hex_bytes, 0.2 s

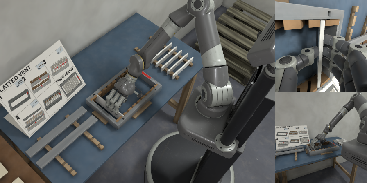R -44 1343 848, -43 76 -49, -50 -66 -56, 3, tips 0 -15 175, 30 11 178, 0 11 178, -30 11 178. Camera 1392, 5 81 58, 100 -6 0

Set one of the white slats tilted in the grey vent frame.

803803812800800800FFF8006A38C68008B38578008AC8578008B8858
